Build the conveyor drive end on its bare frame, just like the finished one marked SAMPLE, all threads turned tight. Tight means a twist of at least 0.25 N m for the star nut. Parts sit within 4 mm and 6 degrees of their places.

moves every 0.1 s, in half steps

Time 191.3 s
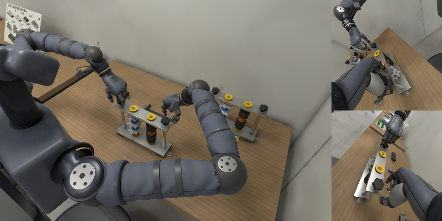C544 R505657407499600500431500572026t515518624i515574625m506544574r490540566l478539560e534609313 L449657425500600500414500552026t515482624i516426625m506457574r490460566l479461559e355606466

R428500485i500501500e496488493 L564500533i500499500e554498506
R447500447e498498455 L535500563i499496501
R474500425t512509501e497508429 L501500580t490491500
R520500441t513516501i500501500e495512434 L463500557t489483500
R564500471t504506500 L432500513t495493500
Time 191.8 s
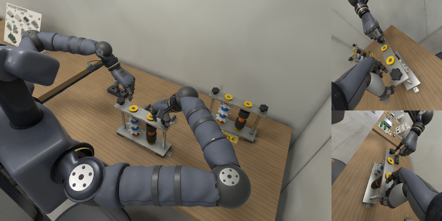C544 R497657395500600500431500572027t516518624i515575625m506544574r490540566l478539560e533609302 L453658438500600500414500552027t517483624i515424626m506457574r490460566l479461559e356608467

R570500514t500501500 L438498466t497499500
R558500555 L460500433
R528500571t498498500i496486499 L500502422t501502500i504517500
R478500563i499485499e501484564 L542500444i504518499e560476505
R440500529i500497500e498482533 L564498487i501505499e572482506
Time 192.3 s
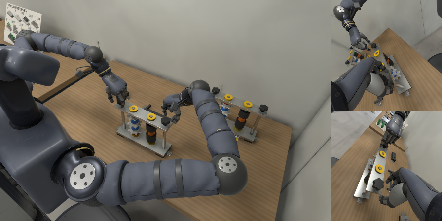C544 R505657407499600500431500572026t515518624i515575625m506544574r490540566l478539560e534609313 L449657425500600500414500552026t515482624i516426625m506457574r490460566l479461559e355607466

R426500486e496486493 L564500533i499499500e558498506
R446500445i500502500e498500455 L535500563
R476500424t513509501i500501500e497508429 L501500580t490491500
R520500441t515516501e496514431 L462500555t488483499i500499500
R561500470t504506500e497516458 L432500513t495493499
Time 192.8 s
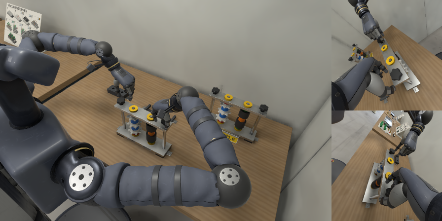C544 R498657395500600500431500572027t516518625i515575625m506544574r490540566l478539560e533609302 L453657438500600500414500552027t517483624i515425625m506457574r490460566l479461559e356609467

R570500514t500501500e503508505 L438498466t497499500
R558498555t498498500e506494547 L460500433
R528500571t498498500i496486499 L500502422i504517500
R477502561i499485499 L542500444t501501500i503518500
R440500529i500497500 L564498487i501505500
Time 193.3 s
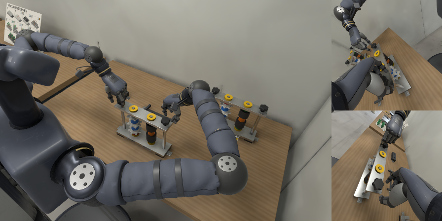C544 R505657406499600500431500572026t515518625i515574625m506544574r490540566l478539560e534609313 L449657425500600501414500552025t514482624i515426625m506457574r490460566l479461559e355607466

R426500486i500501500 L564500533i500499500e558498505
R447498447 L535500563e520508503
R476500424t513509501 L501500580t490491500e480518502
R520500441t514516500 L463500557t488483500
R561500470t504506499 L432502513t495493499
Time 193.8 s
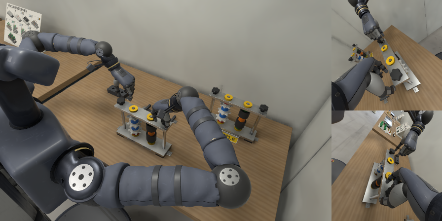C544 R498657395500600500431500572027t516518624i515575625m506544574r490540566l478539560e533609303 L453657438500600500414500552027t518483624i515425625m506457574r490460566l479461559e356609467

R570498514t500501500e501504506 L436500467t497499500
R558500555t498498500i499497500e505492550 L459500431
R528500571i496486500e505488566 L498502423i504517500
R477502561t499499500i499486499e501486564 L542500444i503518500
R439500527i500497500e498484533 L564500487i500504500
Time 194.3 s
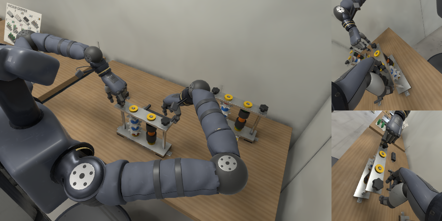C544 R505657407499600500431500572026t516518624i515575625m506544574r490540566l478539560e534608313 L449657425500600500414500552025t515482624i516426625m506457574r490460566l479461559e355607467

R426500486e497488495 L567498534i499499500
R447498447i500502500e497496454 L536498565
R476500424t513509501i500501500 L502498581t489493500
R521498443t514515501 L465498565t481490500i500499500
R564502476t503505500 L436504520t488492499e429508492
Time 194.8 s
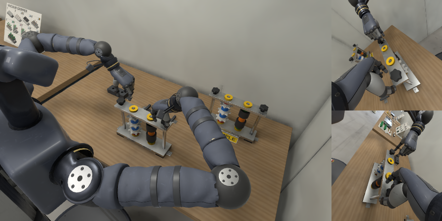C544 R497657395500600500431500572027t516518624i515576625m506544574r490540566l478539560e533609302 L453657437500600500414500552027t519483625i515425625m506457574r490460566l479461559e356610467

R571502516t499501500 L440502470t495498500
R559500552t498499500 L461498430t498500500
R526500568i497486499e504486564 L496502415t501501500i503514500
R473500559t499499500i499488499 L537500438i504519500
R437498526i500497500 L561498486i501505500
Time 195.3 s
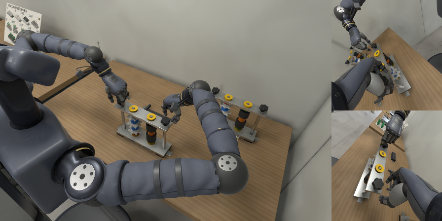C544 R505657406499600500431500572026t516519624i515575625m506544574r490540566l478539560e534608313 L449657425500600501414500552025t515481624i515426625m506457574r490460566l479461559e355607467

R427500488i500500501 L564500533i500499500e558496505
R468500467 L523500542
R515500462t513509501i500501500 L476500534t490494500
R527500478t515514501 L466500526t484494501
R514502497t507507500 L484502516t487497500
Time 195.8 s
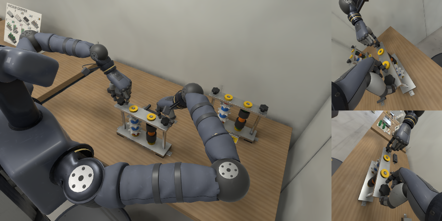C544 R501657400500600500431500572027t515518624i515575626m506544574r490540566l478539560e533609308 L451657431500600500414500551027t520482624i515425625m506457574r490460566l479461559e355608467

Rt501501500 Lt491498500
R503500498t498498500 Lt497500500
Rt496498500 Lt500501500
Rt498499500 L497498499
hold
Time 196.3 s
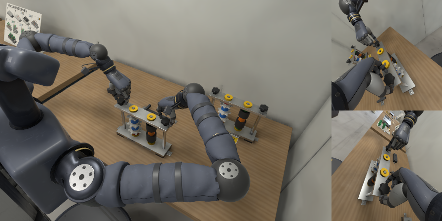C544 R501657401500600500431500572026t515518624i515576625m506544574r490540566l478539560e533609308 L451657431500600500415500552026t515481624i515425625m506457574r490460566l479461559e355609467

R498500501 L497498502
L498498501
R499498498
hold
hold
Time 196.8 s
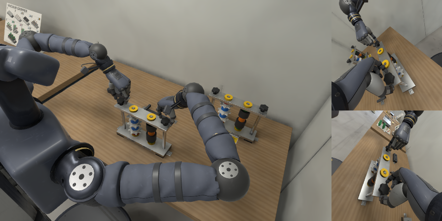C544 R501657401500600500431500572026t515518624i515576625m506544574r490540566l478539560e533609308 L450657431500600500415500552026t515482624i515425625m506457574r490460566l479461559e355609467

R484502488 L510502517
R476502474502500499500e496494477 L516502532
R507500467 L487502530
R543498474500500500500 L453500515
R552500512 L450500473
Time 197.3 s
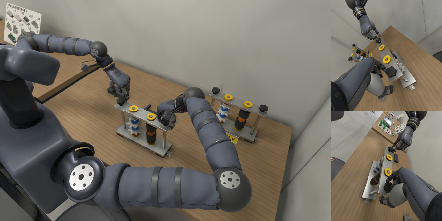C544 R502657395500600500431499572030t515518624i516583626m506544574r490540566l478539560e533609302 L448657437501600500414501552030t515482624i513416625m506457574r490460566l479461559e351611467

R547500556i499491500 L468502435499500503500i502509500e485486494
R514500570i499483500 L505502424i504519500
R467500555i500489499e499482560 L546498447i503519500
R435498518i500498500e496476525 L566500495i501504500
R428500478i499502500 L562502541i500498500
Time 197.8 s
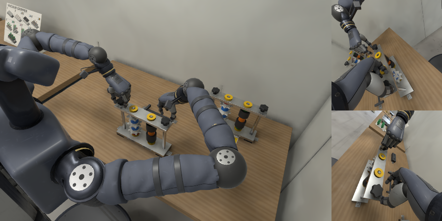C544 R501657407500600500431500572028t511515624i516573625m506544574r490540566l478539560e533606314 L453657425499600500414499552027t520485625i516429625m506457574r490460566l479461559e359607467

R452500442 L529500569
R483500425t517509502 L493500582t484493500
R523500443t521514502 L457498563t470493501
R564500483t506505500 L433504515e429510492
R569502526t500500499 L442502461t497499500e444496490
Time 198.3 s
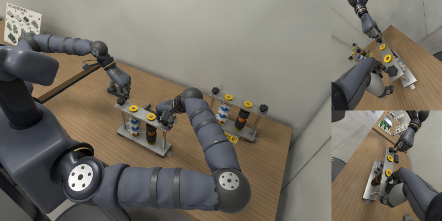C544 R501657395500600500430500572026t517520624i516579626m506544574r490540566l478539560e533610301 L448657438500600500414500551028t513481624i514420625m506457574r490460566l479461559e351611467

R555500557t498498500 L467500425t502501500e485488494
R520500569i497488499 L502502409i504514500e533482502
R465498552i499492499e499480560 L542498440i504519500e566482507
R433496519i500498500e497478527 L563498494i501504500e570490507
R429500480i500501500e498486488 L558502539i499499500e549502505
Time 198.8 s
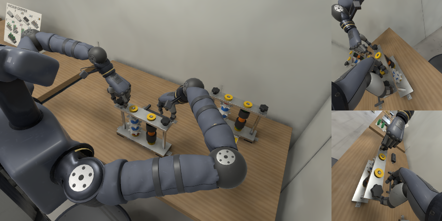C544 R500657407500600500431500572030t511514624i515574625m506544574r490540566l478539560e533606314 L453657425499600500414499552027t519484624i516428625m506457574r490460566l479461559e359607467

R454502443i500501500e499502448 L513502543
R482502423t517510501e497512429 L470502533t488494501
R519500436t526511503e496516436 L466500521t483494501
R561498478t509506500e498514464 L483498507t486494500
R571502525t501500500e503506514 Lt494498500
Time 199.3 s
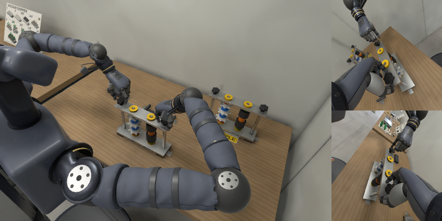C544 R501657394500600501431500572025t518520624i516577625m506544574r490540566l478539560e533609301 L450657431500600500414500551026t516481625i515425625m506457574r490460566l479461559e355609467

R556504560t497498500e505494554 Lt498500500
R527504581i494494500
R482506570i495487499 Lt502501500
R439500522i499497500 Lt501501500
R427494476
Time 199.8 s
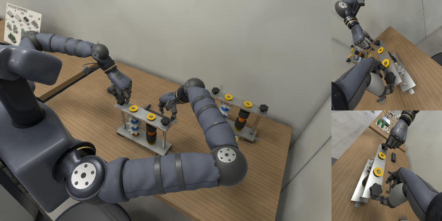C544 R501658408500600500431500572028t513516624i515575625m506544574r490540566l478539560e533606314 L451658432499600500414500552026t515481625i515425625m506457574r490460566l479461559e355609467

R474496457i500501500 L494496494
R518496458t515507501e499506462
R521498472t518508502e499502473
Rt512507500
R502500499t502501500
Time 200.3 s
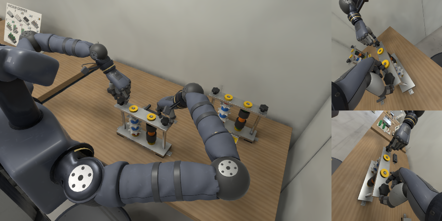C544 R501657401500600501431500572025t517520624i515576625m506544574r490540566l478539560e533607308 L451657431500600500414500552026t515482625i515425625m506457574r490460566l479461559e355609467

Rt498498500
hold
hold
hold
R502500499 L502500499
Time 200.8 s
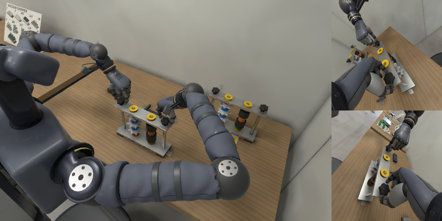C544 R501657401500600500431500572026t516518624i515576625m506544574r490540566l478539560e533607308 L451657431500600500414500552026t515482625i515425625m506457574r490460566l479461559e355609467

hold
hold
R500500500
hold
R498502501t499508500i500492500 Lt500491500i500507501
R498504501t500504500i501496500 L498502501t501495499i501503500
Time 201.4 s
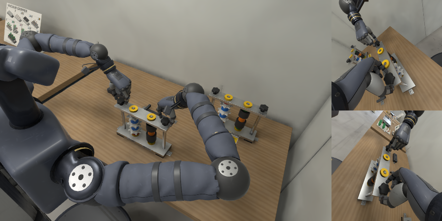C544 R501657401500600500431500572025t515519624i515575625m506544574r490540566l478539560e533607307 L451657431500600500414500552024t515481625i515426625m506457574r490460566l479461559e355609467

R498504501t501517497i502483497m500500498r500501498l501501498 L498504501t501482496i502516497m500500498r500499498l500500499
Rt500503499i500497499m501500500r500501500l501500500 Lt500495499i500506499m499500500r500499500l500501500
Rt501519495i502483495m500500498r500500498l501500499 Lt501480495i502521494m500500498r500500498l500500499
Rt503533488i504469488m500500497r500500497l500500498 Lt503467488i505534487m500500497r500500497l501500497
Rt504541483i506462483l501500497 Lt505460483i507540482
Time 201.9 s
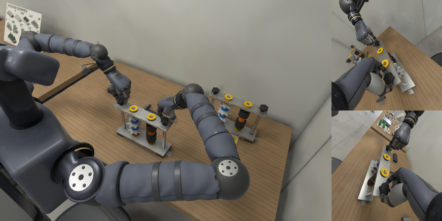C544 R501658401500600500431500572018t515524624i514569624m506544571r490540563l479539557e533607308 L451658431500600500414500552017t515476624i515431625m506457571r490460563l479461557e355609467

Rm500500497r500500497 Lt505460483m500500497r500500497
R500500500500506500500m500500497r500500497l501501498 L500500500499506498500m500500497r500500497l501499498
R497500499500518500500m500500497l500500498 L500500500499518498500m500500497l501499498
R497500499500526500500m500500497r500500497l500500498 L500500500500528500500m500500497r500499497l500499498
R500500500500530500500t506540483m500500497r500501497l500500498 L500500500500530500500
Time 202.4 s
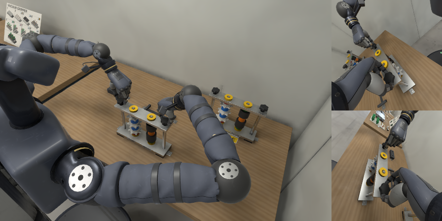C544 R501658401500600500442500581017t512524624i517569625m506544567r490540560l479539554e533607306 L451658432500600500423500564017t518475624i514430625m506457567r490459559l479460554e357611468

R500500500500530500500 L499500498500530500500m500500497r500499497l500500498
R500500500500530500500t510540483m500500497r500501498l500501498e494482485 L498500497500532500500
R500500500500530500500 L498502497500532500500t498462483i508540481m500499497r500499498l500499498
R501500502500530500500 L497500495498532501500
R501500502502532499500t515540483m500501499r500501499l500501499 L497500495498532501500t493462484r500499499e526504502
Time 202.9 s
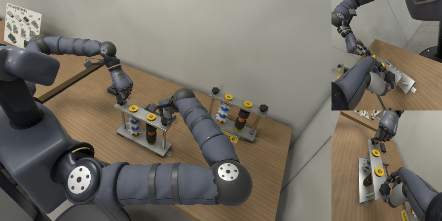C544 R501658401499600500466500594016t506525623i519567625m506544563r490541557l478540552e532603302 L451658432501600500442501582016t524474624i514430625m506456563r490458557l478459551e362614468

R503500501502532499500 L495500496501534502500
R503500501500532500500t519540483l500501499 L494500494501534502500
R503500501499532498500t520540482r499501499 L494502494499534503500t491463484m500499500r500499499
R503500501499532498500 L495500496498534501500
R503500501500534500500t522541482 L495500496500534500500t489463484
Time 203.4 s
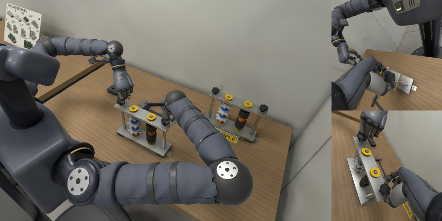C544 R501658401500600500492500600016t505525623i519567625m506545563r490542556l478542551e530600302 L452658432501600500467501594016t525474624i514430625m506455563r490457556l478459551e369615469

R502500499500528500500 L494500497501528502500
Rt524541481i503465483r500501500 Lt487463483i507541480
R502500499499506498500
hold
Ri504465484 Lt486463483
